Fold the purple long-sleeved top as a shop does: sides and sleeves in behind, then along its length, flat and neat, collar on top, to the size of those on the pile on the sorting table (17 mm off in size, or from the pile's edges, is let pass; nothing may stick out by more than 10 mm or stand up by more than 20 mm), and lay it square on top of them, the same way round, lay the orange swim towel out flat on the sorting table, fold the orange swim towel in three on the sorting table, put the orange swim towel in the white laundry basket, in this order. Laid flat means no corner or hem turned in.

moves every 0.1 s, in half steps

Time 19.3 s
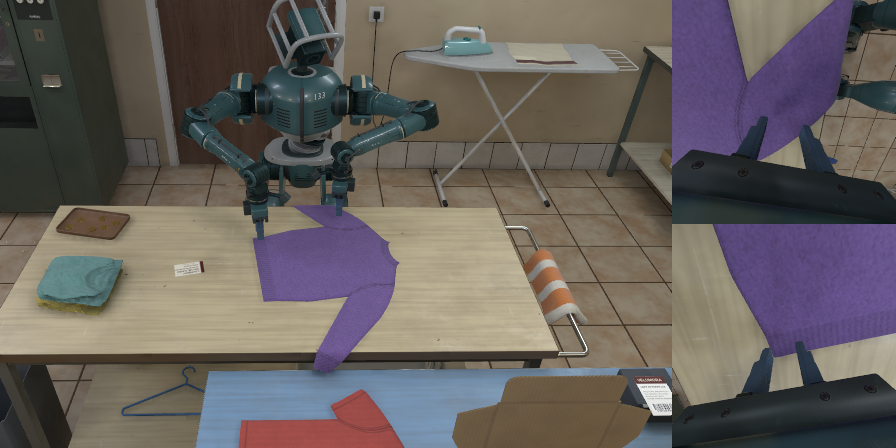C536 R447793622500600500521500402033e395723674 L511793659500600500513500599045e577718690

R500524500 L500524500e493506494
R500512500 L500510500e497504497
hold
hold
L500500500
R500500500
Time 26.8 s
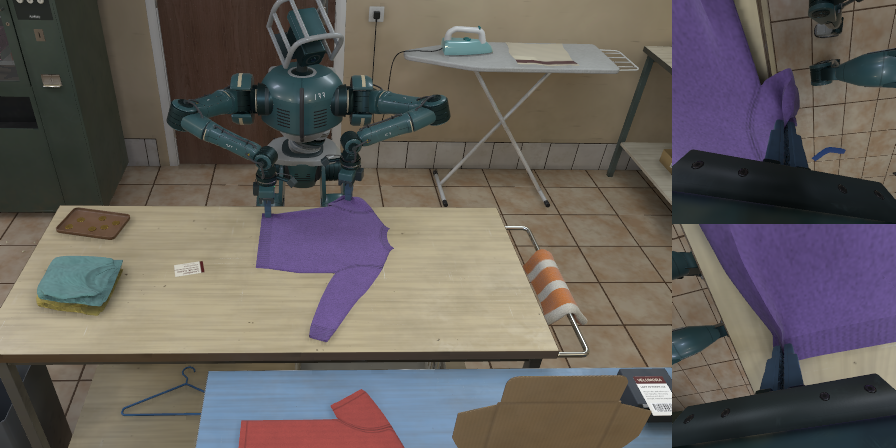C536 R451797654499600500504500400004e384719679 L519793678500600501530499595003e587717699

hold
hold
hold
hold
hold
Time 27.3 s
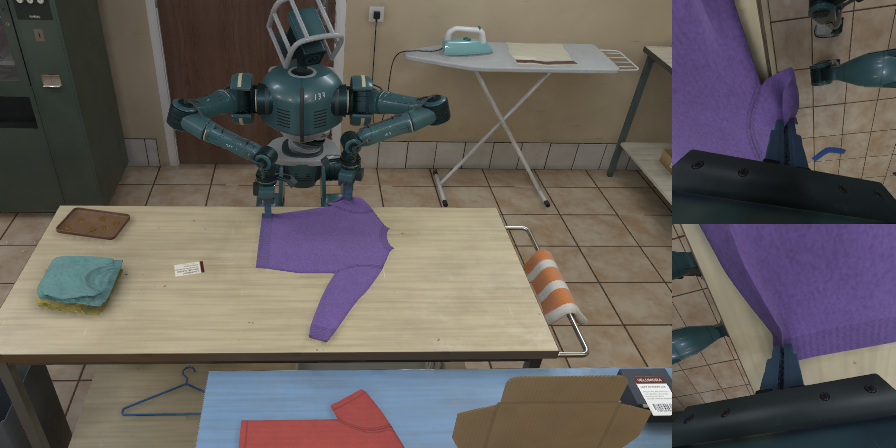C536 R451797654500600500504500400004e384719679 L519793678500600501530499595003e587717699

hold
hold
hold
hold
hold
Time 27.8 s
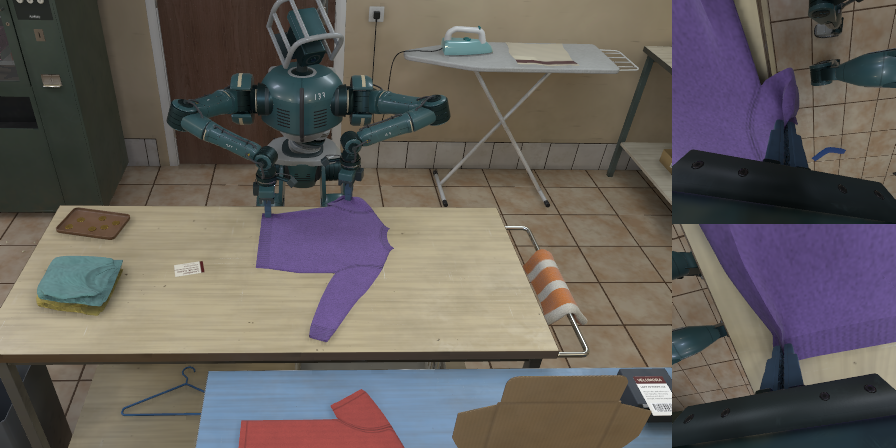C536 R451797654500600500504500400004e384719679 L519793678500600501530499595003e587717699

hold
hold
hold
R500496500502502499500 L500492496
R500494500506502499500 L500482491503496501500
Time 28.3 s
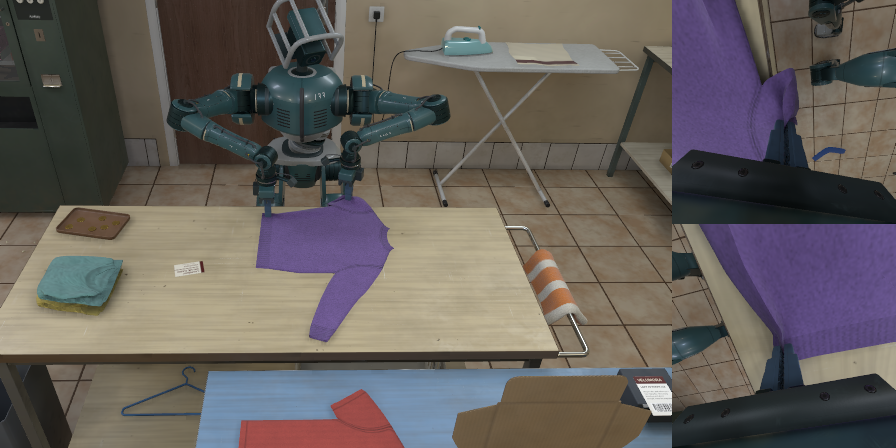C536 R451796654500600501504501400004e384719679 L519793678500600501530499595003e587717699

R498490496511500500500 L500472485507494501500
R500488496512500501500 L501466478509492500500
R499488494513500501500 L500464471508490499500
R499488494515500500500 L502466471508488499500
R500488491515500500500 L501468469508486499500
